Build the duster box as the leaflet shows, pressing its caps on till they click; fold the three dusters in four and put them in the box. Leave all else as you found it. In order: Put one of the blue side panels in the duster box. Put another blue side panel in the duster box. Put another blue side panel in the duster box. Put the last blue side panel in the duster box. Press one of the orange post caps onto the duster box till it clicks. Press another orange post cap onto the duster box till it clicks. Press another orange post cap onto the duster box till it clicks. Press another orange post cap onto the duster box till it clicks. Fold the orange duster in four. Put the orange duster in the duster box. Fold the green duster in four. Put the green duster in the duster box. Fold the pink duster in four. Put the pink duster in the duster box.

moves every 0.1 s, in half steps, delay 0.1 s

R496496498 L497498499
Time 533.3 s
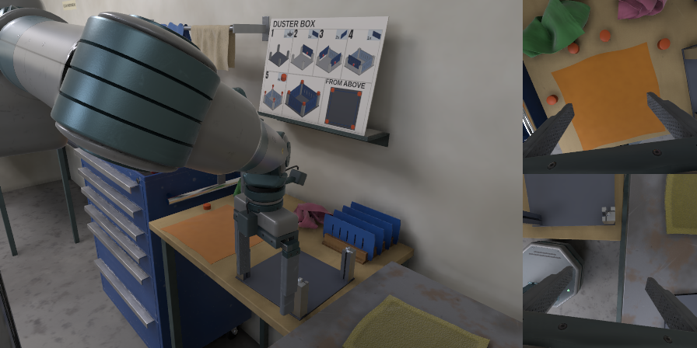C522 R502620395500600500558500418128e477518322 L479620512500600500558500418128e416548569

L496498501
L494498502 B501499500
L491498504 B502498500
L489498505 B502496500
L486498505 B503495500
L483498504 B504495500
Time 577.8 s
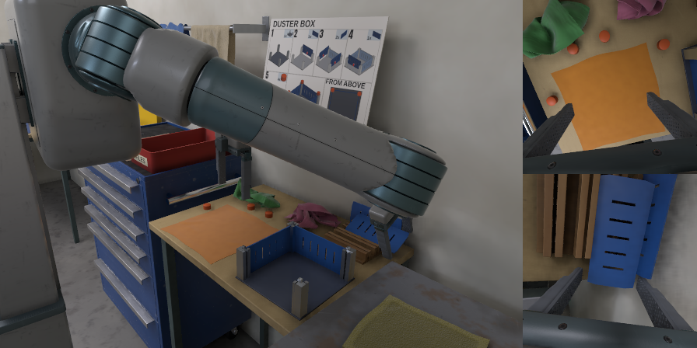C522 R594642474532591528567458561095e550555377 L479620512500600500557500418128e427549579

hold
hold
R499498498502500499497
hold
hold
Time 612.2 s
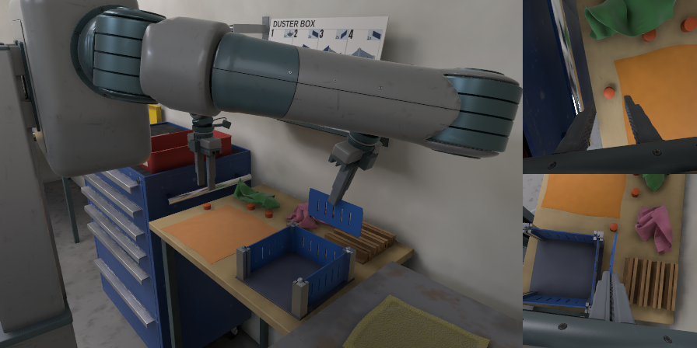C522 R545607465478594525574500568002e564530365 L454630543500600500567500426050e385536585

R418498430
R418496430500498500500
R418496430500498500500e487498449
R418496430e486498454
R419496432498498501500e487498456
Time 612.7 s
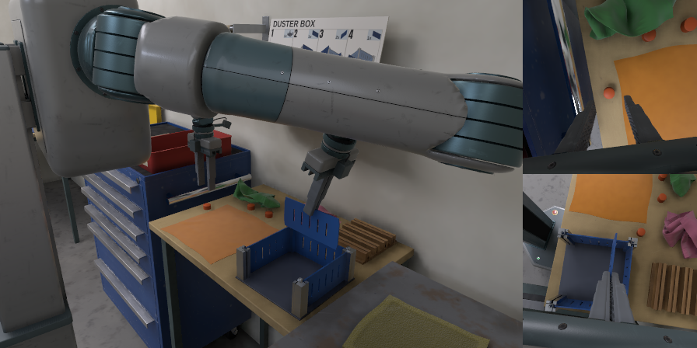C522 R528607450478594524572500569002e561530353 L454630543500600500567500426050e385536585

R419498432498496501500e486502459
R424500435e486506461
R430502441e486506466
R444504451
R457508462
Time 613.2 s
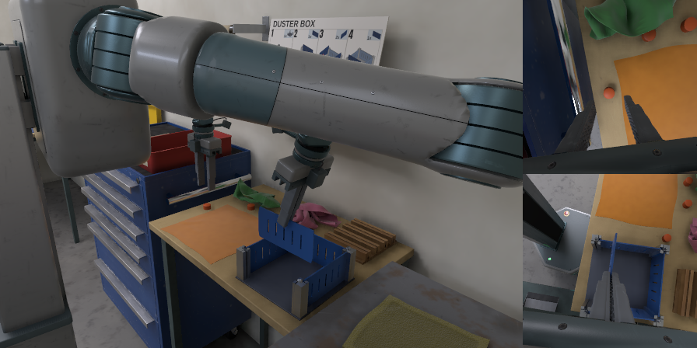C522 R513607437477595523571500570002e558530344 L454630543500600500567500426050e385536585

R469512473
R476514480
R483514485
R487512487
R490508490
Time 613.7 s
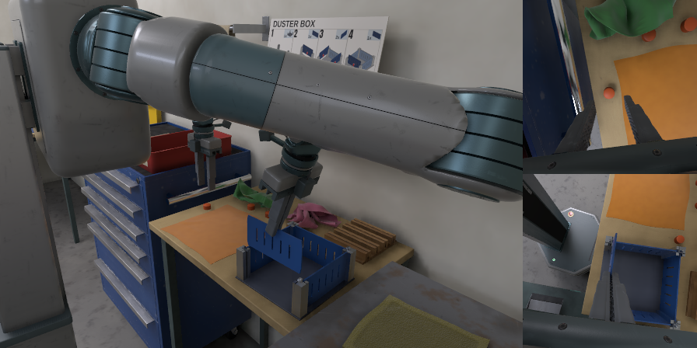C522 R507610432477594523571500570002e556532340 L454630543500600500567500426050e385536585

R493504493
R495502496
hold
hold
hold
hold
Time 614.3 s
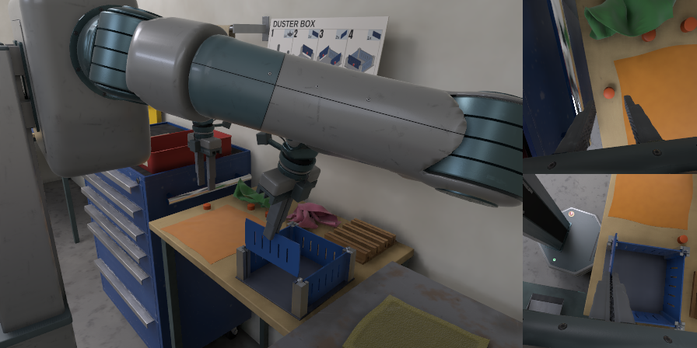C522 R506612431477594523571501570002e555533339 L454630543500600500567500426050e385536585

R498500497
R496502498
R496508498
R496512498
R497514499
R499516498
R499518498
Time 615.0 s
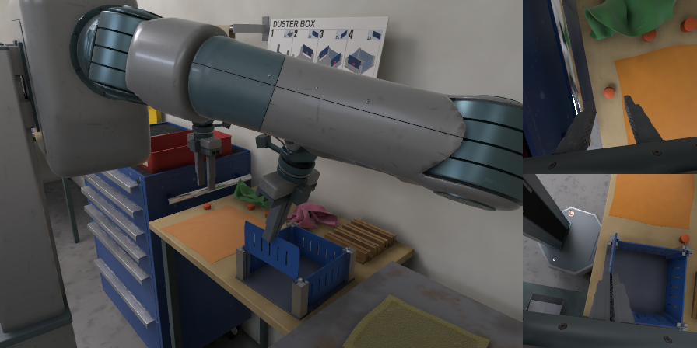C522 R506613431477594523571501570002e555535339 L454630543500600500567500426050e385536585

R499522498
R497526499
R496530498
R497532499
R499534498
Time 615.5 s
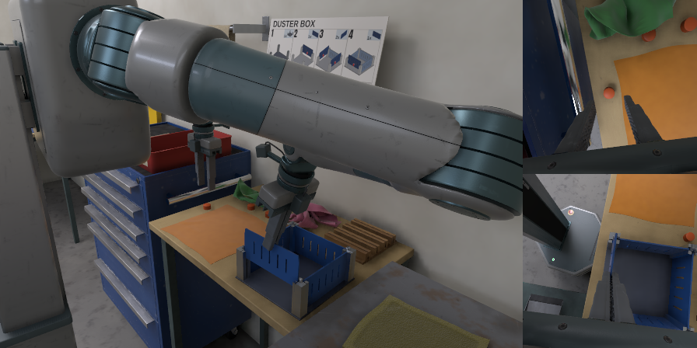C522 R506619431477594523571501570002e555538340 L454630543500600500567500426050e385536585

R499536498
R499536498
R499536498
R499534498
R499530498
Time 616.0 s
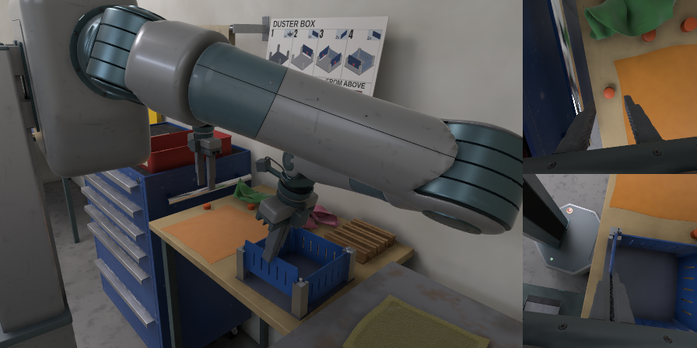C522 R506627431476594523571501570002e554542340 L454630543500600500567500426050e385536585

R499526498
R499520498
R497516499
R497510499
R497506499
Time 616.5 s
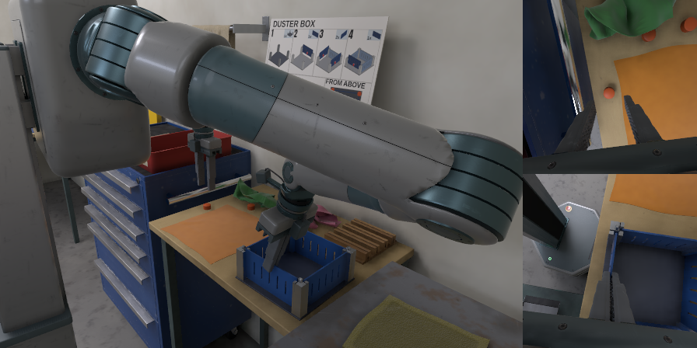C522 R506632431477594523571501570002e553545341 L454630543500600500567500426050e385536585

R499502498
hold
hold
R499500498500500500510 L499506498
R499500498500500500508 L499514498500500500496
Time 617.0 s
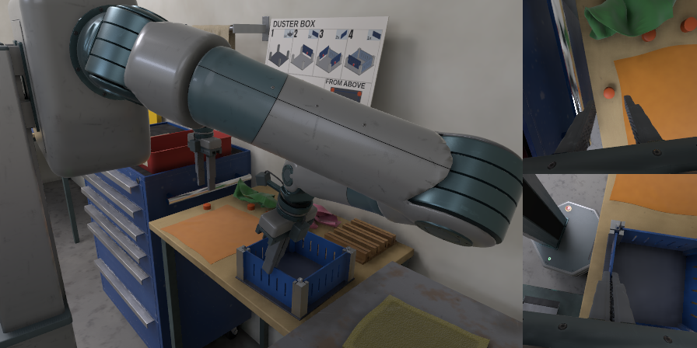C522 R506633431476594523571500570003e553545341 L454630543500600500567500426050e385536585

L497528499
R499498498500500500506 L497538499500500500497
L497548499e512518497
R499494498499500498504 L497552499
R501486497 L497550499
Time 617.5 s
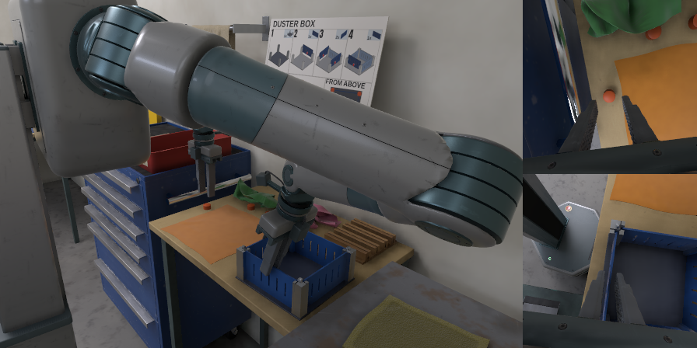C522 R506633431476594523571501570022e553545340 L454638544500600500567500426043e386539584

R504476495 L497544499
R506464491e505472489 L497536499
R508454490e505464487 L499530498
R509450496500502500500 L498526497
R511454509499506498505 L499522498
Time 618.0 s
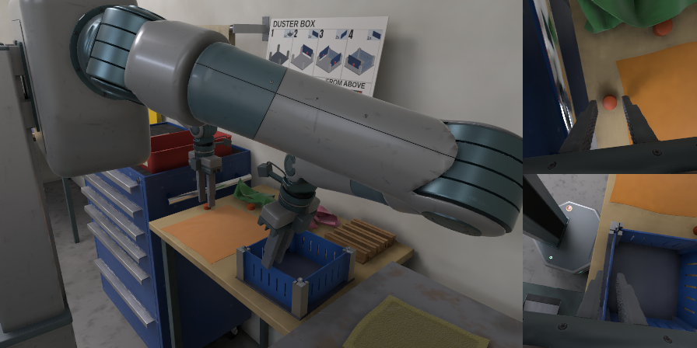C522 R507627430477595523571500570022e554541339 L454647544500600500567500426043e388543583

R512466535495512496500 L500516500
R514478563491520494510 L500510500
R515488586490526492500
R517494602489530491504 L497502499500500500495
R519496609488532489500
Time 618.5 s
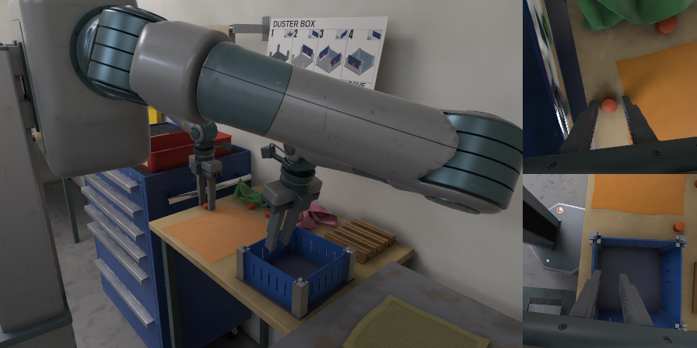C522 R510622440483596521579501561036e558540349 L454649544500600500567500426043e388545583

R517498610486534490504 L497498499500500500492
R516500608486534490500
R516502608484534491503 L499498498500500500492
R516504608484532491500e497506645
R516504608485532493500e490502640 L499498498500500500490
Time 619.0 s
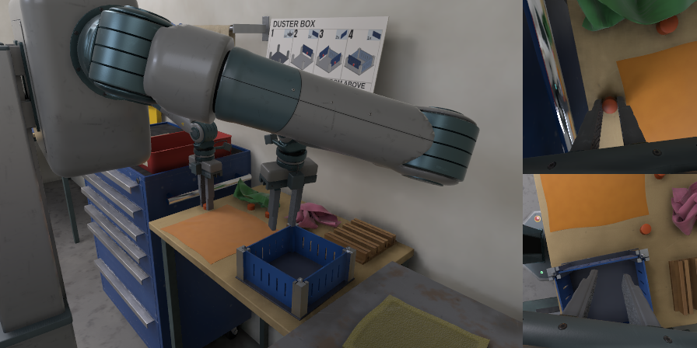C522 R514622464493599513592501540043e562545379 L454650544500600500567500426025e388545583

R515506606485532493500e484502632 L499498498500500500490
R515508606487532495500e477506625 L499498498502500499490
R514510602489530495500e471508617
R512510596491528497500e469506606
R508508575493522497500 L499498496500500500500
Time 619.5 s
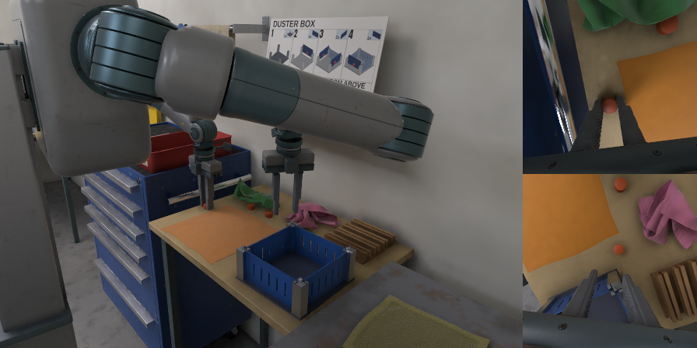C522 R518624486499600503598501518043e558545407 L454650544500600500567500426025e388545583

R505504553496516498500
R504502527
R502500511
hold
hold
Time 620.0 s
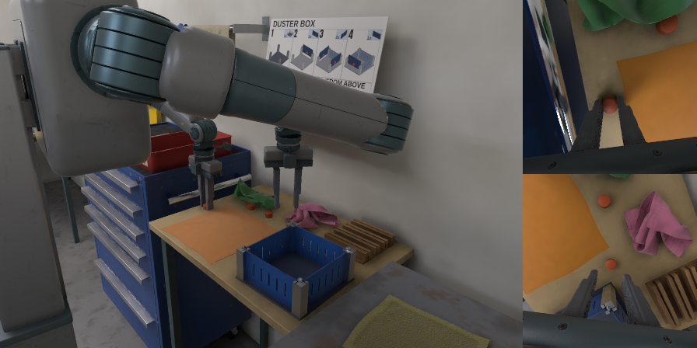C522 R519625495500600500600500509043e554546419 L454650544500600500567500426025e388545583

L499498498
hold
hold
R501506497
R501516497
R501534497
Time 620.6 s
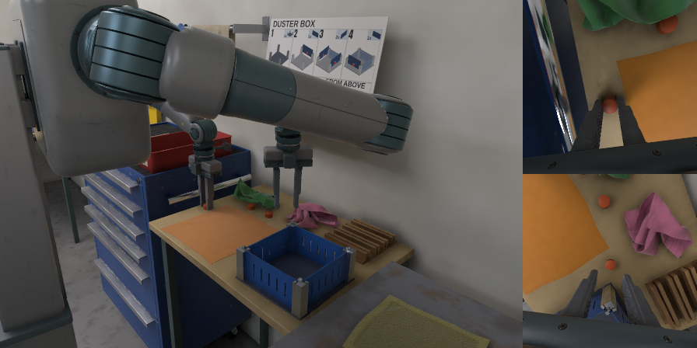C522 R519625496500600500600500509043e554546419 L454650544500600500567500426025e388545583

R499550496
R499562496
R499566496
R501564497
R501558497
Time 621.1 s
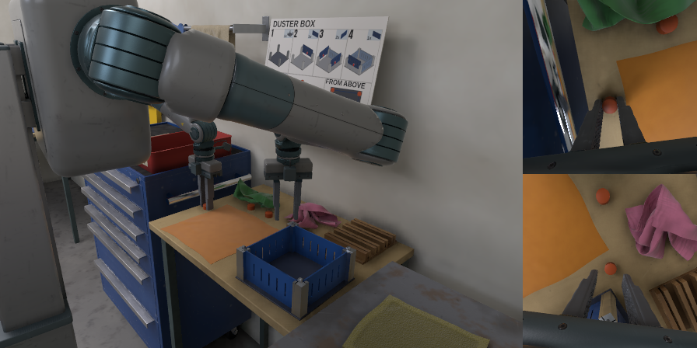C522 R519636495500600500600500509043e552552419 L454650544500600500567500426025e388545583

R499548498
R499538498
R499530498
R498526497
R499520496
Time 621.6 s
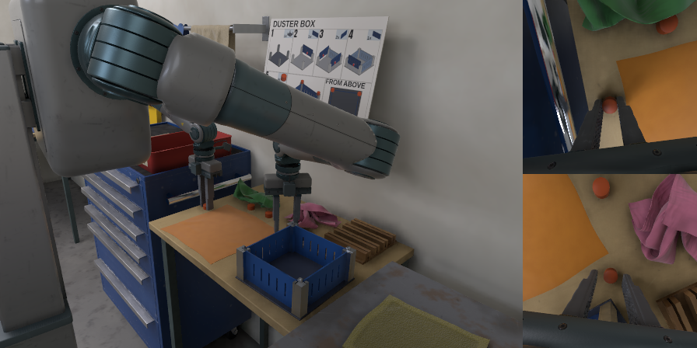C522 R519646496500600500600500509043e549558419 L454650544500600500567500426025e388545583

R501514497
hold
R499502498
hold
R498500497500500500497
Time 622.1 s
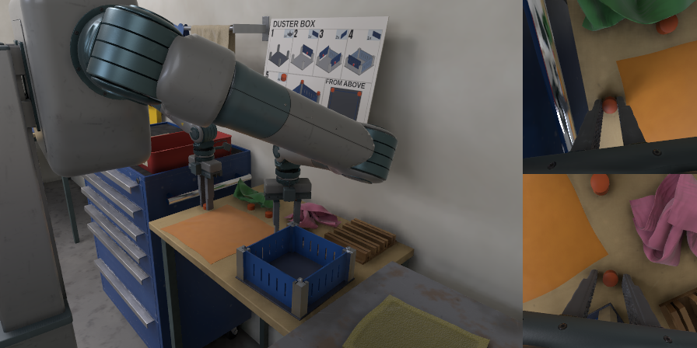C522 R519649495500600500600500509043e549560419 L454650544500600500567500426025e388545583

hold
R499498498500500500493
R501498497
R501498497500500500492
hold
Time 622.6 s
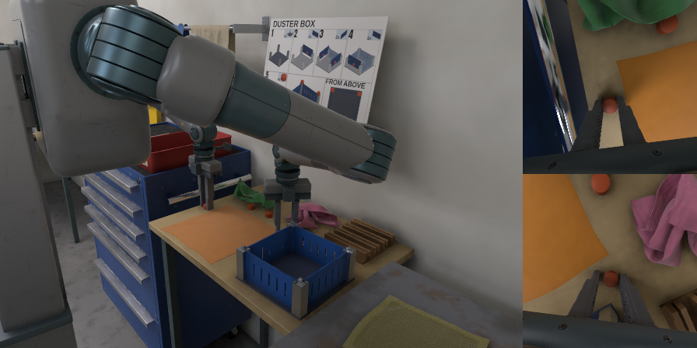C522 R519649496500600500600500509034e549560419 L454650544500600500567500426025e388545583

R499498498500500500490
hold
R499498498500500500490
hold
hold
hold
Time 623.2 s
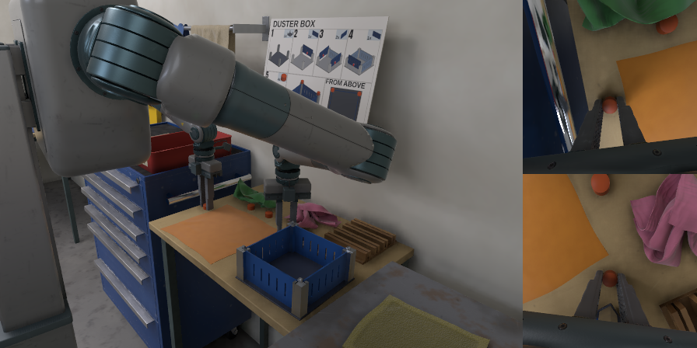C522 R519649496500600500600500509025e548560419 L454650544500600500567500426025e388545583

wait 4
R499492496e504490502 L501492497
R498482497 L501482497
R499468498 L501468494
R497454499 L502454492
R498442501 L505442487
R499436498 L508434480
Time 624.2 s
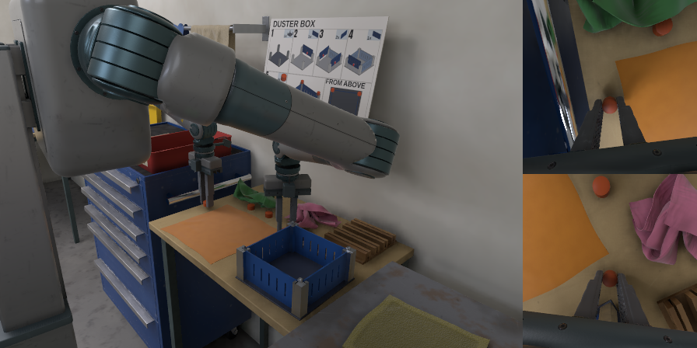C522 R519645496500600500600500509025e550557419 L454646543500600500567500426025e388543583

R499436496 L515438465
R503444493 L521444449
R503454491 L530454426e567500498
R507462488 L534462409e585510493
R507468485 L539466398e600516487
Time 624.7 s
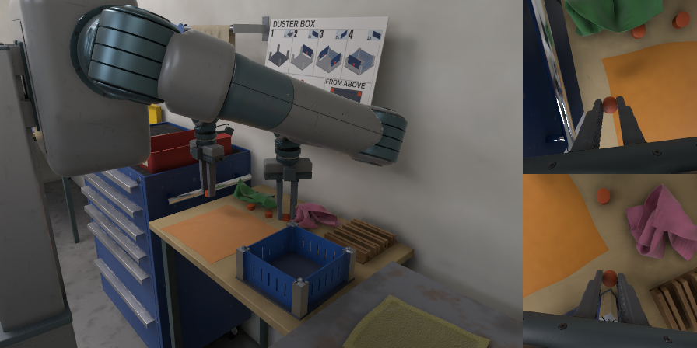C522 R519633495500600500600500509025e553551419 L458634536500600500567500426025e393540584

R509470484 L540470392e607522480
R507470485 L542470391e613522474
R507470485 L542470391e616522467
R507470485 L542470391e618520460
R509472484 L542472391
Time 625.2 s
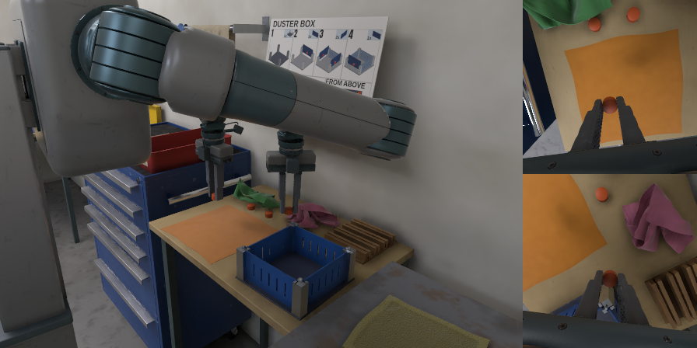C522 R520627493500600500600500509025e555547416 L466627514500600500567500426025e415544580

R513474479 L541474390
R518476470 L539476391
R532482454 L537482395
R542488437 L535488396
R552494421e524484415 L534494397
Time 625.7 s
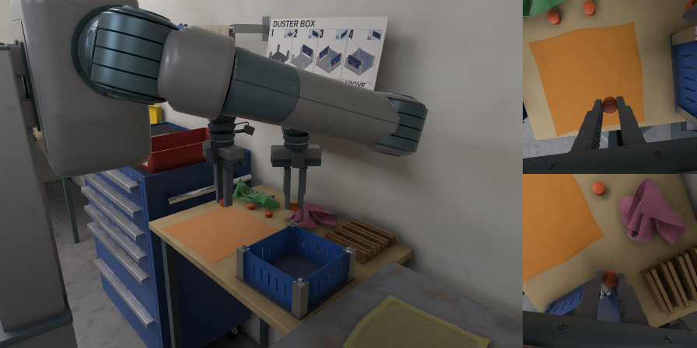C522 R524622488500600500600500509025e558544411 L475622492500600500567500426025e440549568

R558498412e524482404 L531498396499500498500
R564500405 L532500398
R564500403 L530500399
R564500403 L529500400
R564500403 L529502400
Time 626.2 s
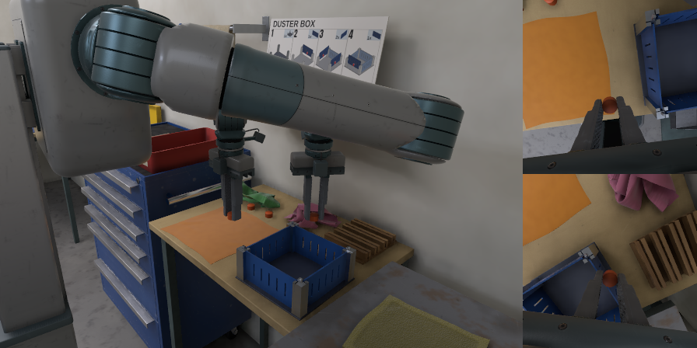C522 R537622470500600500600500509025e562541390 L482622471500600500567500426025e458554552

R564502405 L528502403
R560502411 L527502409
R550506424e497484425 L523504424
R540508441 L517508440
R524510461 L510512462
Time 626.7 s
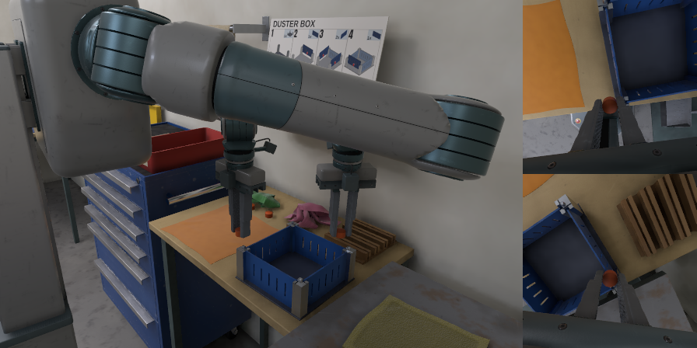C522 R550623451500600500600500509025e563538369 L489623451500600500567500426025e472558534

R513510479 L504512481
R503510493 L500510493
R499508498 L498508497
hold
hold
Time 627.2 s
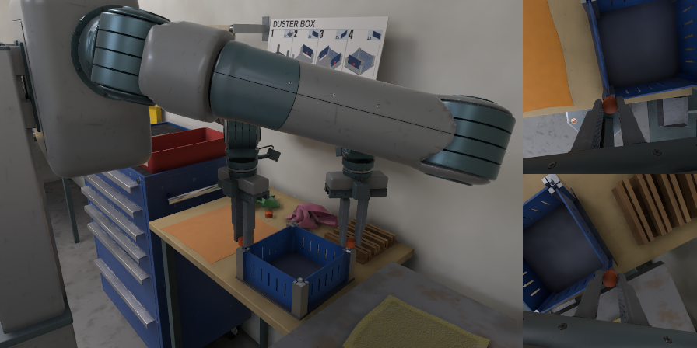C522 R554625446500600500600500509025e562538364 L490625446500600500567500426025e474560529

hold
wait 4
R497496502 L495498503
hold
hold
R497498502
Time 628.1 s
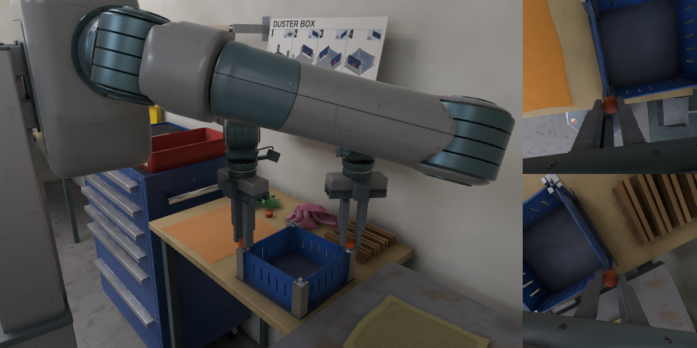C522 R554625446500600500600500509025e562538364 L490626446500600500567500426025e473560529

hold
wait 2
R497500499 L498500501
R497502499 L498502501
R497504499 L498506501
R497506499 L498506501
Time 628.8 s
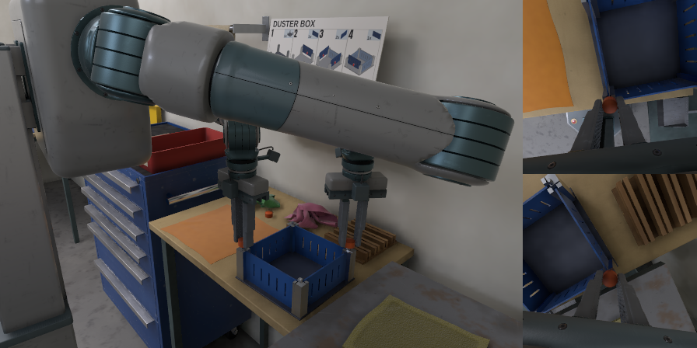C522 R554626446500600500600500509025e562538364 L490626447500600500567500426025e473560529

R497506499 L497508499
R497506499 L496506501
R496506501 L496508501
R496508501 L498508501
R496506501 L498508501
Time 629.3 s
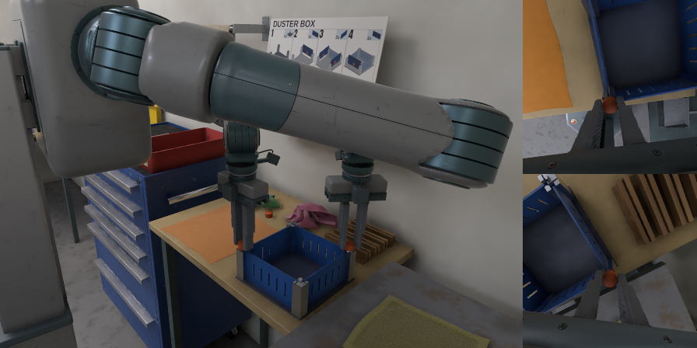C522 R554628446500600500600500509025e562539364 L490628447500600500567500426025e473561529

R496506501 L498506501
R496506501 L498508501
hold
hold
R496508501 L498510501
R496510501 L498512501
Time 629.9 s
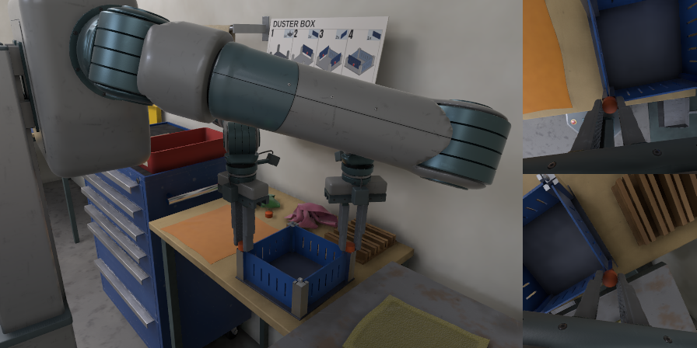C522 R554628446500600500600500509025e562539365 L490628447501600500567500426025e473561529

R496512501 L498514501
R496516501 L498516501
L498518501
R496518501
hold
